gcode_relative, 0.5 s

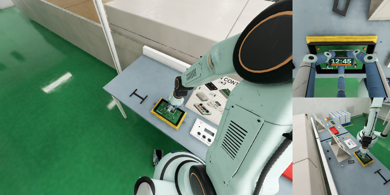R 358 76 912, -2 1 -100, -87 -50 1, 39, tips 0 -26 146, 23 12 145, -27 15 147. Base. Camera 37 218 1536, 51 6 -86, 12 -99 0

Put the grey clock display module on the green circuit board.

G91 G1 X-0.1 Y-0.7 Z-21.5 A0.5 B0.6 C1.0 S24.6
